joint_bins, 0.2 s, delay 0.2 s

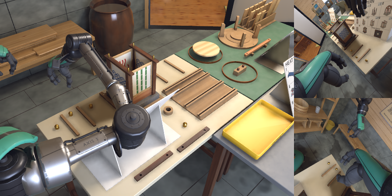R joints 87 41 -70 102 105 -73 -29, 441 -25 350, 4 0 -100, 3 100 0, 37, tips 15 21 125, 24 73 125, 6 73 125, -10 40 66, -21 39 60. L joints 76 82 -64 120 95 -63 -3, 435 255 321, 0 0 -100, -76 65 0, 24, tips 15 -27 124, 24 -66 126, 6 -66 125, -10 -41 66, -22 -39 60. Torso joints 324. Base. Camera -151 -610 980, 68 29 -67, 39 -92 1

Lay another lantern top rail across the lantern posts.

123 154 130 125 142 122 100 100 128 128 128 128 128 128 128 128 128 128 128 128 128 128 128 128 128 128 128 128 128 128 61 128 128 128 128 128 128 128 128 128 128 128 128 128 128 128 128 128 128 128
